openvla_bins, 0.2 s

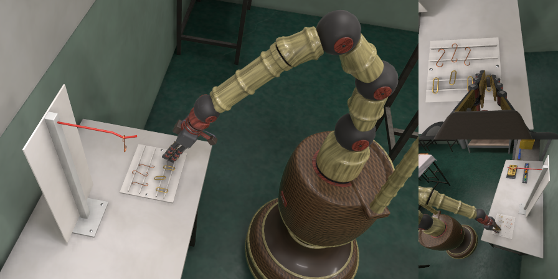R -133 49 1394, -46 51 73, 19 -75 64, 14. Base. Camera 1138, 6 -64 -76

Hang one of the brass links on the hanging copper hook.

129 123 122 128 128 128 16 128 128 128
